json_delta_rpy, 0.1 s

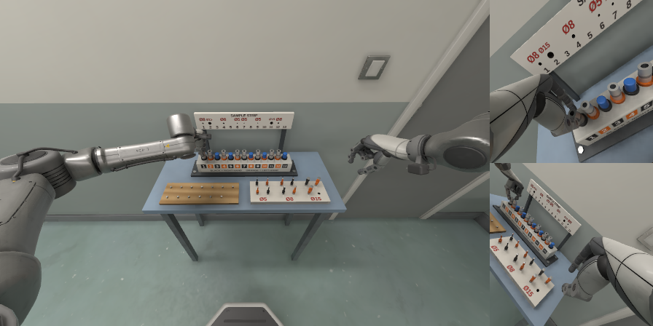R 511 -353 228, 19 7 -98, 92 34 21, 14, tips 15 29 134, 16 73 135, 7 47 80, -11 44 72. L 729 196 103, 4 0 -100, -100 -1 -4, 6, tips 16 -34 134, 20 -64 136, 7 -49 68, -11 -46 60. Base. Head 0 43. Camera 138 0 593, 72 0 -69, 0 -100 0

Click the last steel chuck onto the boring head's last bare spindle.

{"right": {"position": {"x": 3.6, "y": 15.7, "z": -11.9}, "rotation": {"roll": 0.0, "pitch": 1.0, "yaw": -0.5}, "grip": 0.12, "thumb": {"thumb_x": -0.7, "thumb_y": -1.3, "thumb_z": 0.0}, "index": {"index_x": -0.3, "index_y": 2.3, "index_z": 0.1}}, "left": {"position": {"x": -1.3, "y": 1.0, "z": 5.5}, "index": {"index_x": 0.9, "index_y": -0.5, "index_z": -0.8}}}
